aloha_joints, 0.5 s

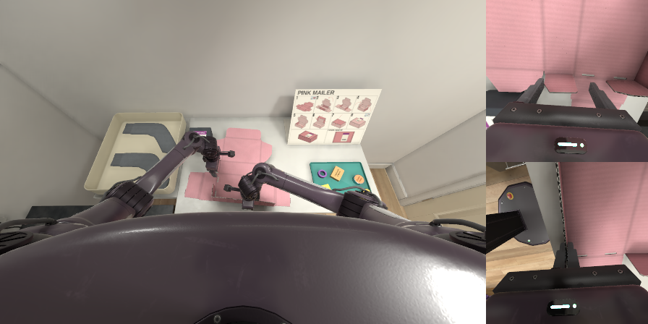R joints 25 18 -70 78 -59 -55 38, 320 -24 54, 0 0 -100, 100 -10 0, 3. L joints 28 15 -40 56 -52 -55 -15, 497 134 60, 6 -1 -100, -99 10 -6, 90. Torso joints 946. Base. Head 0 63. Camera 117 0 856, 45 0 -89, 0 -100 0
[0.486, 0.265, -0.704, 0.981, -0.900, -0.955, -0.268, 0.82, 0.443, 0.310, -1.229, 1.363, -1.033, -0.958, 0.664, 0.02, 0.946, 0.000, 0.000, 0.000, -0.001, 1.099]

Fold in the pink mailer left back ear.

[0.349, 0.343, -0.635, 1.244, -1.052, -1.044, -0.114, 0.80, 0.443, 0.308, -1.241, 1.343, -1.004, -0.951, 0.650, 0.00, 0.944, 0.000, 0.000, 0.000, 0.001, 1.098]
